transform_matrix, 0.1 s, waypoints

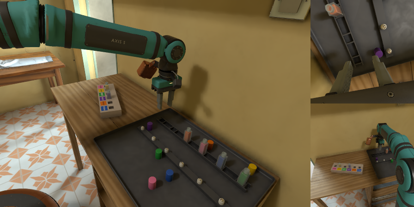R 750 -194 908, 0 1 -100, -98 18 0, 40. Camera 289 -605 1278, 60 61 -51, 73 -68 5
matrix: -0.184 -0.983 -0.003 0.750 -0.983 0.184 0.009 -0.194 -0.008 0.004 -1.000 0.908; gripper: 0.040

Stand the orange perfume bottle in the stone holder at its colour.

matrix: -0.141 -0.990 -0.003 0.768 -0.990 0.141 0.001 -0.307 0.000 0.003 -1.000 0.898
